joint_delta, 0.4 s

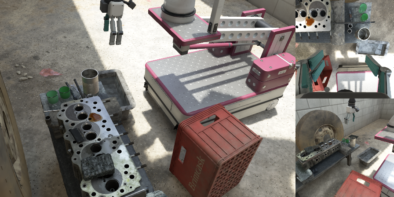R joints -13 20 10 126 -13 29 35, 763 147 714, 12 0 -99, -3 -100 0, 100. Torso joints 170. Camera 1094 1075 1263, -37 -65 -66, -90 44 7

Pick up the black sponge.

R363571452400451492645500
